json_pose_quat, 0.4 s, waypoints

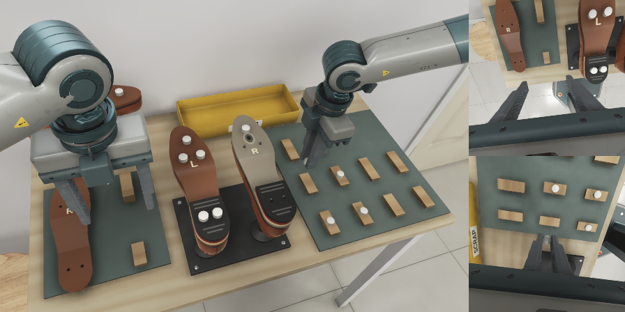R 540 -17 116, 0 0 -100, -99 -17 0, 17. L 368 373 257, 0 -1 -100, 18 -98 1, 83. Base. Camera 77 268 736, 61 -14 -78, -14 -99 7
{"right": {"position": [0.540, -0.017, 0.116], "rotation": [0.001, -0.766, 0.643, 0.002], "gripper": 0.017}, "left": {"position": [0.368, 0.373, 0.257], "rotation": [0.003, 0.996, 0.089, -0.002], "gripper": 0.083}, "base": [0.000, 0.000, 0.000]}

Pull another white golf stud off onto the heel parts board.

{"right": {"position": [0.539, -0.038, 0.052], "rotation": [0.001, -0.766, 0.643, 0.001], "gripper": 0.000}}
